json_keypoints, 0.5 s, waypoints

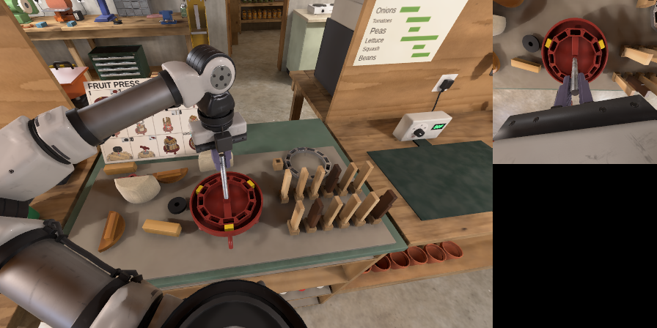R 606 -1 1105, 1 0 -100, 25 -97 0, 13. Base. Camera 250 -11 1466, 69 -10 -72, -14 -99 0
{"arm": {"points": [605.4, -1.2, 1224.9, 602.0, 14.9, 1104.9, 610.2, -17.5, 1105.0]}, "base": [0.0, 0.0, 0.000]}

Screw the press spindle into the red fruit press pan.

{"arm": {"points": [604.3, -0.8, 1224.8, 615.6, 7.8, 1104.9, 594.8, -8.5, 1104.7]}, "base": [0.1, 0.0, 0.000]}
